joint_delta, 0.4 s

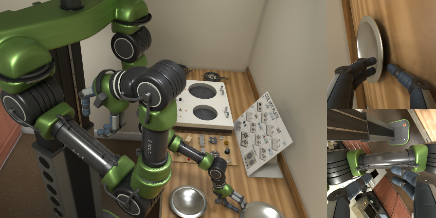R joints -1 61 119 -1 112 1, 304 -214 1597, -47 -1 -88, 88 0 -47, 40, tips 0 -29 145, 12 28 146, -12 28 146. L joints 8 10 64 2 -60 -8, 648 283 892, 82 1 -57, -57 -1 -82, 21, tips 0 20 145, 12 -18 146, -12 -18 146. Torso joints 825. Base. Camera 689 -589 2049, -38 69 -62, 85 52 6

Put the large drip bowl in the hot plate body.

R500500501500499500501t500500500i500500500m500500500 L497559414502522502500t500500500i500500500m500500500 B500500500
